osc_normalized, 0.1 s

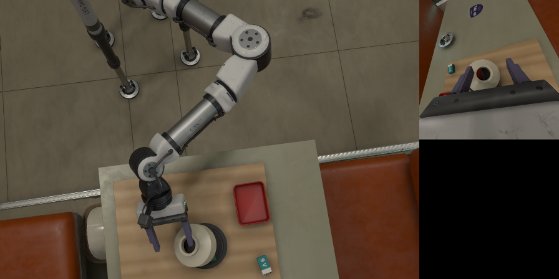R 862 -240 990, 80 -19 -57, -32 -94 -14, 73. Camera 861 -134 2121, -15 8 -98, 49 87 0

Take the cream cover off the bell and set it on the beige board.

[0.016, 0.022, -0.026, 0.077, -0.028, -0.010, -0.38]
